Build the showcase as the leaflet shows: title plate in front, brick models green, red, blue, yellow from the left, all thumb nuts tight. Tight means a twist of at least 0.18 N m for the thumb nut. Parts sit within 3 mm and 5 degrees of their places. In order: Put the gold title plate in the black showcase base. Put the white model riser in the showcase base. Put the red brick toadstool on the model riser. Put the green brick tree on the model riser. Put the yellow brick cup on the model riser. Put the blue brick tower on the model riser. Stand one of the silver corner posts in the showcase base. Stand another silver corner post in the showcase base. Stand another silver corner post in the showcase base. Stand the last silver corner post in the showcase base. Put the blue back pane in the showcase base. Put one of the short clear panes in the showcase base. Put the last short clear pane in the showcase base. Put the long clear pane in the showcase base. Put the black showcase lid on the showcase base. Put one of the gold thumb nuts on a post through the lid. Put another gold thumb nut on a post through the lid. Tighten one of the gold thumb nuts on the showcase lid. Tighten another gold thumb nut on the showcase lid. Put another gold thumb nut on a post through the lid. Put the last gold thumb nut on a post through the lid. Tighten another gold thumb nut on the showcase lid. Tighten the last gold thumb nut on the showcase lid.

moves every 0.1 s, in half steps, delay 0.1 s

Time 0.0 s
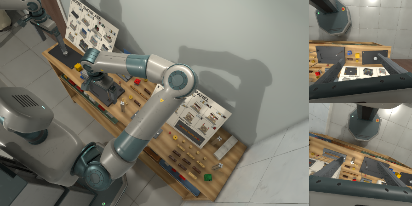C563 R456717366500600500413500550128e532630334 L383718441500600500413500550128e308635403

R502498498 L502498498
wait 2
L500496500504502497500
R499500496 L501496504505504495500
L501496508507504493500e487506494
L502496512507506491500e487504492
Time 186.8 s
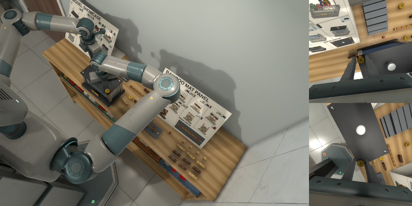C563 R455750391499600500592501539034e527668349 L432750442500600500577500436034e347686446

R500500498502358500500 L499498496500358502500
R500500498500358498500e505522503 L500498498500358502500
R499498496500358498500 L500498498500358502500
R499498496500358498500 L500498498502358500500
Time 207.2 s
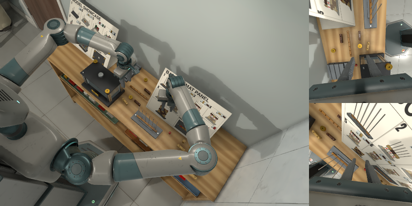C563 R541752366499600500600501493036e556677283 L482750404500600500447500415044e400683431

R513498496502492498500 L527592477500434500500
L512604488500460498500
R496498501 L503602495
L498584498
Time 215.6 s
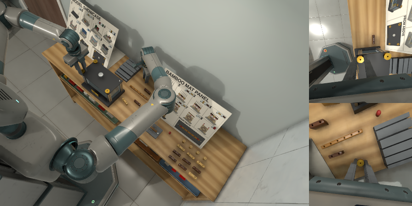C563 R510781433500600500465500594025e528698352 L417750422500600500560500580024e335675443

R461398474500422500500
R439406462500400500500
R425418452498392500500
R416430445498392500500
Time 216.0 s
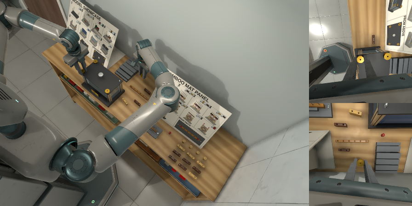C563 R503764429500600501427500568025e531688349 L417750422500600500560500580024e335675444

R410436444498390500500
R407440443498390500500e496464499
R405442443498390500500
R407444443498394500500
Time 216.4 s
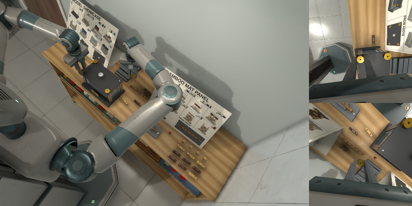C563 R487753420501600500400501509025e532682347 L417750422500600500560500580024e335675444

R414448446498400500500
R430466457498420500500
R450484468498444500500
R473496482498470502500
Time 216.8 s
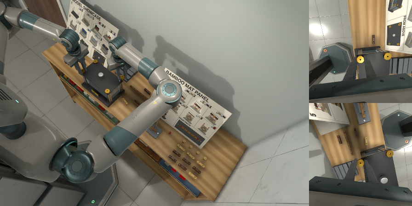C563 R474746411501600500411501455025e530677348 L417750422500600500560500580024e335675444

hold
hold
R499498496500500500500
hold
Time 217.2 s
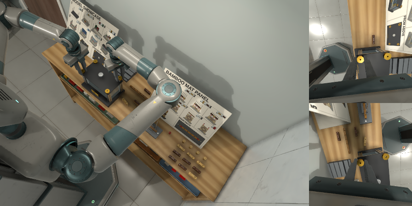C563 R471745410500600500415500447025e530677348 L417750422500600500560500580024e335675444

R500500498
R498508498
R497514496
R497516496
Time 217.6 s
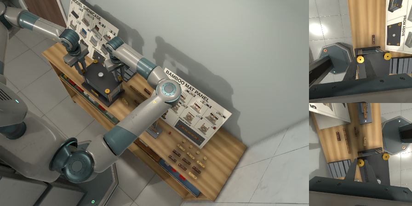C563 R471746410500600499415500447025e530677349 L417750422500600500560500580024e335675444

R497514496
R500514498
R500516498
hold
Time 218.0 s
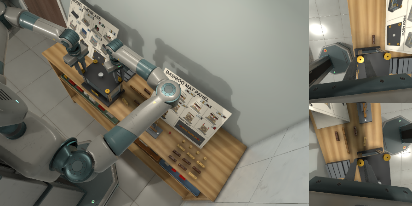C563 R471749410500600500415500447025e530679349 L417750422500600500560500580024e335675444

hold
hold
L500500498500546500504e504498499
L500500498500594500500
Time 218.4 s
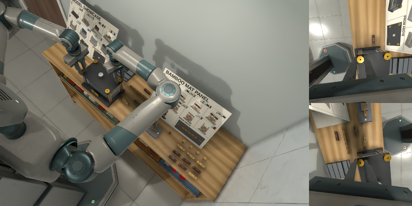C563 R471750410500600500415500447025e530680349 L417750422500600500561500579024e335675444

L500500498500628500500
L500500498500638500500
L502500498500642500500e505516503
L502500498500642500500
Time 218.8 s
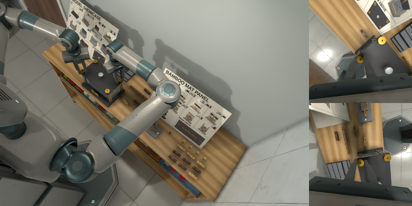C563 R471750410500600500415500447025e530680349 L416750422500600500598500518024e335676444

L502500498500642500500
L502500498500642500500e504512501
L504500497500642500500
L504500497500642500500
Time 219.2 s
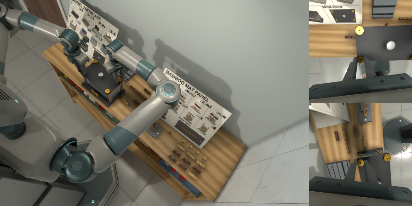C563 R471750410500600500415500447025e530680349 L416750422500600500578500438024e335678444

R500502498500526500500 L504500497500642500500
R500502498500570500500e496490503 L506500497500642500500e505514503
R499500496500612500500 L506500497498642500500
R499500496502632500504 L505500495498642500500
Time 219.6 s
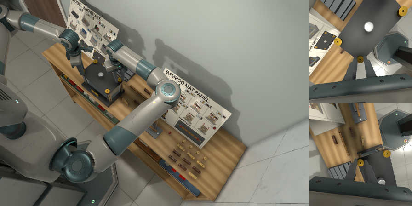C563 R471750410500600499405500468024e530679349 L416750422500600501505501400024e335680444

R499500496500640500500 L505500495498642498500e502514502
R499500496500640500500 L505500495498642498500
R499500496500640500500e492482503 L505500493498642498500
R499500496500640500500 L505500493498642498500
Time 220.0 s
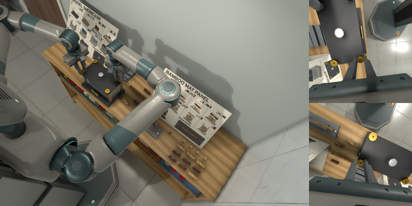C563 R471750410500600500413500549024e529677349 L416750422499600501428500430024e335682445

R499500496500640500500 L505500493498642500500e504510501
R499500496500640498500 L505498491498642500500
R499500496500640498500 L503498491498642500500
R500500498500640498500 L503498491498642500500
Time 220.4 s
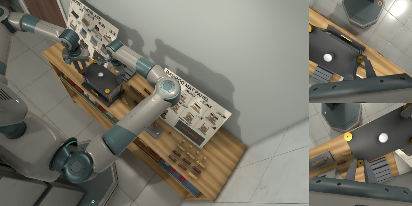C563 R471750410500600499478501598024e529673348 L416750422500600501400500508024e335684445

R500500498502640500500e492482503 L503498491498644500500e504512501
R500500498502640500500 L501498492498644502500e506508501
R500500498502640500500 L501498492498642502500e508506501
R500500498502640500500 L501498492498642502500e506508501
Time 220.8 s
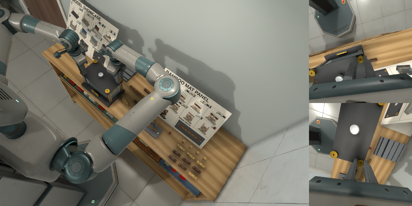C563 R471750410500600499559501581024e528670348 L417750422501600501441500581024e335685445

R500500498502640498500 L499498494498638502500
R500500498502640498500 L499498494498574502500
R500500498502640498500e488474504 L499498494498482500514
R500500498502640498500 L499498494500406500510
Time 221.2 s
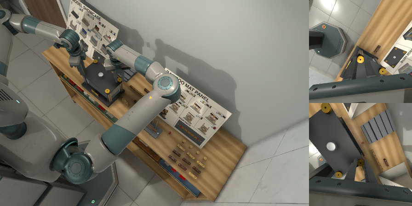C563 R471750410500600499599500510024e527666348 L417750422500600500500500600024e335687445

R500500498502640498500 L499498496500370500500
R500498498500642498500 L500500498500360500500
R500498498500642500500e484472503 L500500500500358500500e502492500
R500498498500640500500 L500498498500358500500
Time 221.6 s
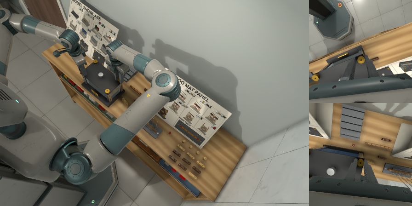C563 R471750410500600500573500432024e525661348 L417750422500600500433500574034e335686445

R500498498500640498500 L500496498500358500500
R500498498500640498500 L500496498500358500500e502492500
R500498498500640498500 L500498498500358500500
R502498498500612498500 L500500498500358500500e502490500
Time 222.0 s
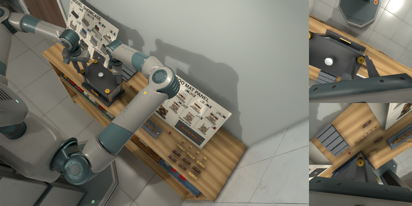C563 R470750410500600500498500400024e522656348 L417750422500600500400500497034e335684445

R502498498500526498500 L499500496500358500500
R502498498500440500515 L500498498500358500500
R502498498500384500510 L502498498500358500500e502486498
R500498498500364500500e514536502 L502498498502358500500
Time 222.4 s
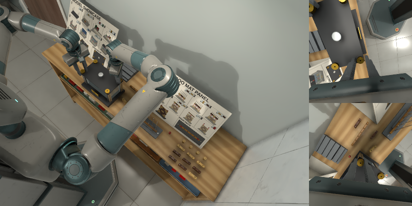C563 R471750410500600499489499401036e521654348 L416750422500600500436500423034e335683445

R499500496500358500500 L502498498502358500500
R499498496500358500500 L500496498502358500500
R500500498500358500500 L498498498500358500500
R500498498500358500500e509532505 L500498498500358500500
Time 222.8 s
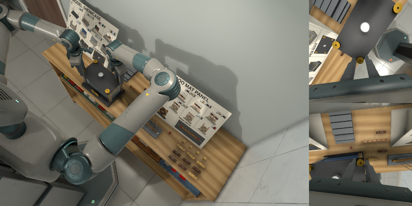C563 R471750409501600500567499426034e524659348 L417750422500600500517500401034e335680444

R500500498498358500500 L500498498500358500500
R502498498498358500500 L499498496500358500500e502486498
R500498498498358502500 L499498496502358500500
R502498498500358502500e508526501 L500498498502358500500
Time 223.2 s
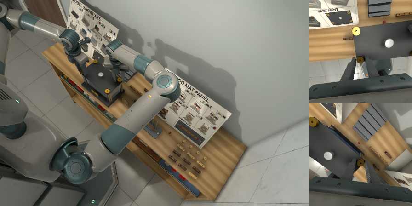C563 R471750410501600499600499502034e526665349 L417750422500600500585500448034e335679444

R500498498500358502500 L500498498500358500500
R499500496500358500500 L500498498500358500500
R500498498500358500500 L500498498500358500500e506490499
R500500498500358500500 L502498498500358502500
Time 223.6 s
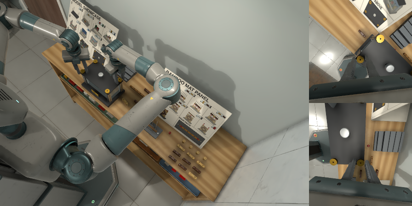C563 R471750410500600499564500577034e528669348 L416750422500600500595500530034e335676444

R500498498500358500500 L502498498500402500500
R499500496498358500500 L499498496500490500500
R500498498498358500500e501520504 L500498498500574500486e502504500
R500498498498358500500 L500498498500624500500
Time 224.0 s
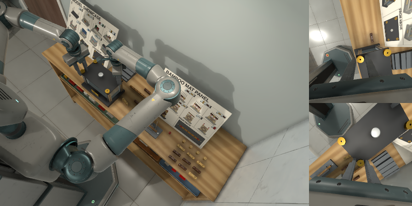C563 R471750409501600499484501599034e529673349 L417750422500600500575500566033e335675444

R500498498500358500500 L500498498500638500500
R500498498500358500500e501518504 L502498498500642500500
R500500498500358500500 L502498498500642500494
R500498498498358500500 L502498498500642500500e503514504
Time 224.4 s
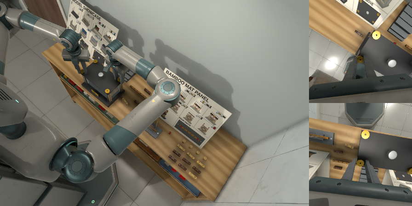C563 R470750410501600500415501553034e529676349 L416750422500600500600500491024e335677444

R502498498498358500500 L502498498500642498500
R502500498498358500500 L504498497500642498500e502512502
R501500496500370502500 L504498497500642498500
R502498498500444500500 L504498497500642498500
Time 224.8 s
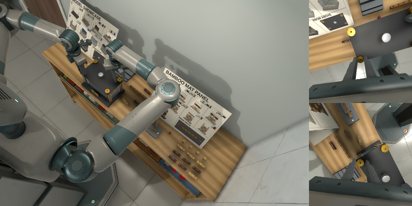C563 R470750410501600499404500470034e529679349 L416750422500600500559501419024e335679444

R501498496500536500485e498496500 L506498497498644500500e502510502
R502498498502606500500 L505498495498644500500
R502498498502634500500 L505498495498642500500
R499498496502640500500e494486503 L505498495498642498500
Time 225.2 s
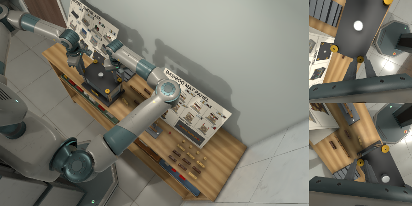C563 R471750410500600500401500489025e529679349 L416750422499600501477500403024e335680444

R499498496500642500500 L505498493498642498500
R499498496500642500492 L505498493498642498500e502514502
R499498496500642500500 L505498493498642500500
R499498496502642500500e492482503 L505498493498644500500
